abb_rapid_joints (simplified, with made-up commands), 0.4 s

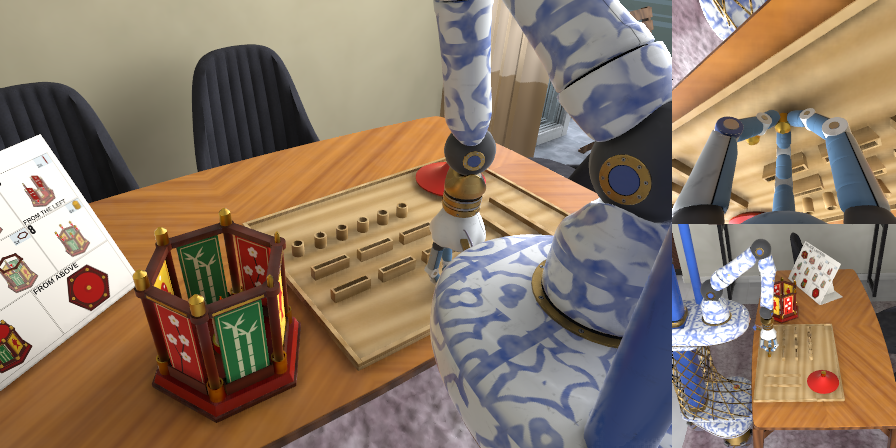R joints -4 45 -12 139 -62 -10 27, 338 -41 767, 1 0 -100, 87 50 1, 12, tips 0 -14 146, 11 6 145, -13 7 146. Torso joints 563. Base. Camera -162 483 1366, 71 -42 -57, -52 -86 -1
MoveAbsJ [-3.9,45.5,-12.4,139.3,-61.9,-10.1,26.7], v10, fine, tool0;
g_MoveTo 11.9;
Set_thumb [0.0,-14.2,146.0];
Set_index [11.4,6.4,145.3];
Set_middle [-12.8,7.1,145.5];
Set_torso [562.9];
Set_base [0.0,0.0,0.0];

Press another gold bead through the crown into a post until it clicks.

MoveAbsJ [-0.8,42.3,-8.7,140.2,-64.3,-6.6,28.5], v40, fine, tool0;
g_MoveTo 0.0;
Set_thumb [0.0,-6.0,142.2];
Set_index [0.5,-0.2,138.7];
Set_middle [-0.8,0.3,138.6];
Set_base [0.0,-0.1,0.0];
